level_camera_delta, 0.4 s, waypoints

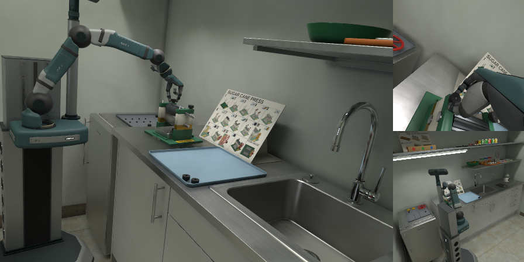R -84 276 1669, 0 100 0, 92 -1 38, 12, tips 16 28 124, 16 64 125, 6 45 64. Base. Camera 1371, 3 25 97, 99 -12 0

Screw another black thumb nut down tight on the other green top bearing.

R500500501500500500503t487499500i512501500m500500505 B500500500
